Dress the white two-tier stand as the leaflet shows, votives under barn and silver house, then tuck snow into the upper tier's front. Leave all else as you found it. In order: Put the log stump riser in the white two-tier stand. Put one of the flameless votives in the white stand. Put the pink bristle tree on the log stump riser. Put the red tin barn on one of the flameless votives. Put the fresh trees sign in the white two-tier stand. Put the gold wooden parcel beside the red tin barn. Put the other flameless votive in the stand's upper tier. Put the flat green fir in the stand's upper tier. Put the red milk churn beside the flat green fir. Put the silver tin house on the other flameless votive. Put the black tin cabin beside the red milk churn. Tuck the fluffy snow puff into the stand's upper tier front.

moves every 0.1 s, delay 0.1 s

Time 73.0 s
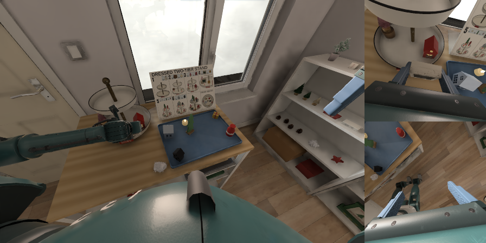C547 R594547295500600501599500490110e636527242 L439618348481571568596500527065e383566278 E506546

L436506503500497500500
L445506503500497500500
L456505503500497500500
L470504502
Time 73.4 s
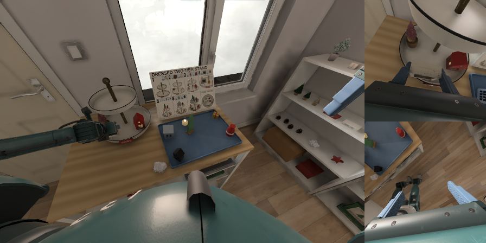C547 R594547295500600501599500490110e636527242 L412621350478571567595500532065e374555263 E506546

L482503501
L491502500
hold
L500500500
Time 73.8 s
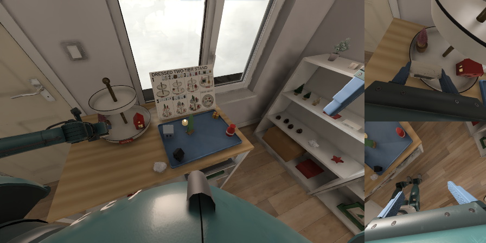C547 R594547295500600501599500490110e636527242 L403622350477571567594500533065e373553260 E506546

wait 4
L501500500
hold
hold
hold
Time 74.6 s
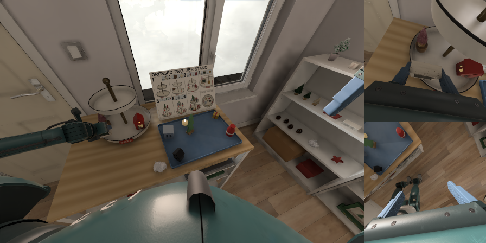C547 R594547295500600501599500490110e636527242 L403622350477571567594500533065e373553260 E506546

L503502506
L506505513
L508510519
L508515520
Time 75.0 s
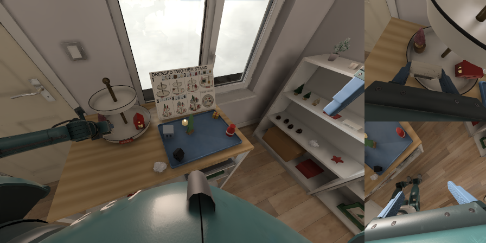C547 R594547295500600501599500490110e636527242 L405624354477571567594500533065e374555262 E506546

L506519514
L503521506
L501519501
L501516500
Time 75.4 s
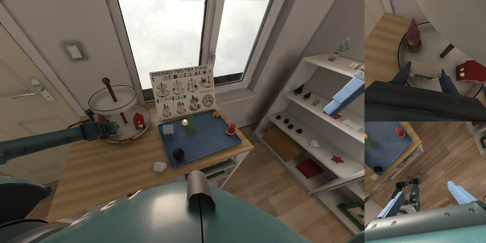C547 R594547295500600501599500490110e636527241 L407632359477571567594500533065e377561268 E506546

L500511500
L500506500500499500514
hold
hold
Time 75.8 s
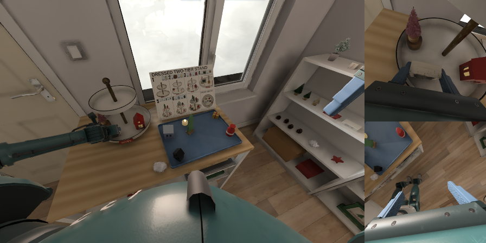C547 R594547295500600501599500490110e636527242 L407636359476571567594500534071e378564269 E506546

hold
hold
L500500500
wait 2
L502495495
L504489489
